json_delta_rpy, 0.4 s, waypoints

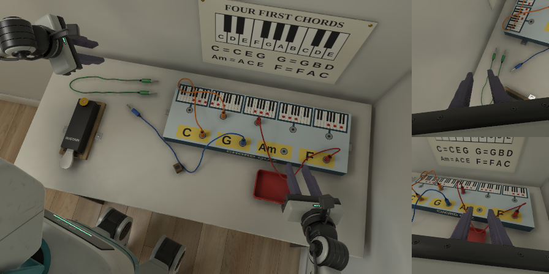R 522 -403 147, 72 39 -58, 38 -91 -15, 36. L 553 225 259, 50 -2 -86, -62 -70 -35, 36. Base. Camera 246 -295 994, 28 18 -94, 45 -89 -3

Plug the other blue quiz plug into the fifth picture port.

{"right": {"position": {"x": -13.3, "y": 116.3, "z": 20.0}, "rotation": {"roll": 31.9, "pitch": 8.0, "yaw": -1.0}}, "left": {"position": {"x": 0.1, "y": -0.5, "z": -0.1}}, "base": {"forward": -0.6, "left": 0.0, "turn_left": 0.0}}
